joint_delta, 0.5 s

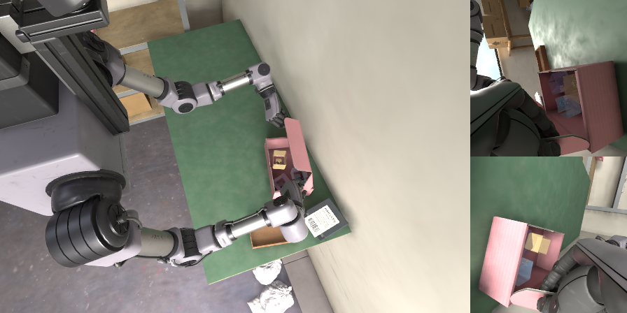R joints 10 3 97 49 -74 -132, 562 -156 160, 81 17 -57, -32 93 -18, 0, tips 15 40 124, 21 53 125, 5 54 125, -11 40 64, -27 38 58. L joints 31 5 67 62 -86 -153, 620 135 161, 69 -47 -55, 63 77 12, 0, tips 15 -37 124, 21 -51 125, 5 -53 125, -11 -40 65, -27 -38 59. Torso joints 634. Base. Camera 267 -379 1057, 10 43 -90, 95 -30 -3

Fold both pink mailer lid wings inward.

R496501506502504515500t502518492i499491496m500491495r500500495l500500496 L489499517507508528500t503481493i499510496m500510495r500500494l500500496 B500500500
